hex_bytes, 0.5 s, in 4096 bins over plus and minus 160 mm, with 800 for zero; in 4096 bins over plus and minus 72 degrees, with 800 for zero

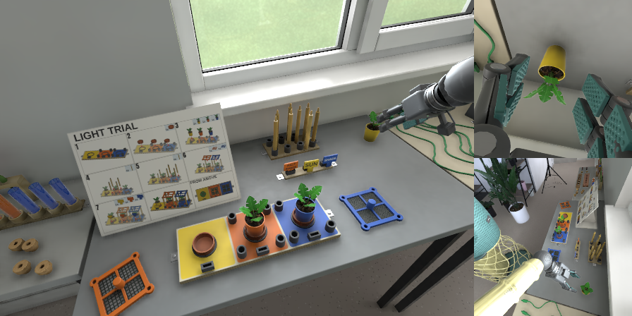R 431 398 575, -5 79 61, -100 0 -9, 61. Base. Camera 517, -5 66 75, 100 8 0

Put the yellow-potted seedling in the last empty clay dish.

7F780E8C5800800800622800800800
